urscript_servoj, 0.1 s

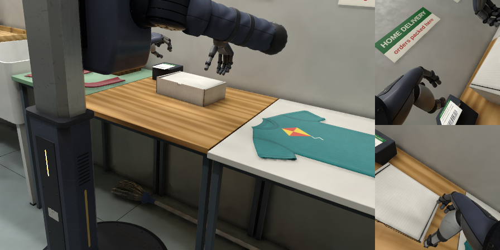R joints 72 36 -75 101 59 -85 68, 547 -113 142, -26 10 -96, 96 -7 -27, 88, tips 15 -12 123, 22 97 125, 3 85 125, -15 80 124, -28 86 109. L joints 20 43 -28 108 24 -24 8, 625 197 158, 70 -13 -70, -57 49 -66, 35, tips 15 -22 124, 24 -72 125, 6 -72 125, -10 -40 66, -21 -39 60. Torso joints 700. Base. Camera -635 -730 445, 79 48 -39, 54 -84 6
servoj([1.2641, 0.6279, -1.3033, 1.7679, 1.0247, -1.4885, 1.1908]) # right
rq_move(22) # right
set_thumb([0.015, -0.012, 0.123]) # right
set_index([0.022, 0.097, 0.125]) # right
set_middle([0.003, 0.085, 0.125]) # right
set_ring([-0.015, 0.080, 0.124]) # right
set_little([-0.028, 0.086, 0.109]) # right
servoj([0.3490, 0.7472, -0.4832, 1.8906, 0.4161, -0.4180, 0.1407]) # left
rq_move(162) # left
set_thumb([0.015, -0.022, 0.124]) # left
set_index([0.024, -0.072, 0.125]) # left
set_middle([0.006, -0.072, 0.125]) # left
set_ring([-0.010, -0.040, 0.066]) # left
set_little([-0.021, -0.039, 0.060]) # left
set_torso([0.700])
set_base([0.000, 0.000, 0.0000])

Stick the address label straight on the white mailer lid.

servoj([1.2572, 0.7013, -1.2565, 1.6871, 1.1340, -1.4651, 1.0493]) # right
set_thumb([0.014, -0.012, 0.123]) # right
set_index([0.022, 0.097, 0.126]) # right
set_middle([0.003, 0.084, 0.125]) # right
set_ring([-0.016, 0.080, 0.124]) # right
set_little([-0.027, 0.087, 0.109]) # right
servoj([0.0812, 0.4595, -0.2088, 1.9416, 0.0879, -0.3670, 0.2084]) # left
set_index([0.023, -0.072, 0.125]) # left
set_ring([-0.010, -0.041, 0.066]) # left
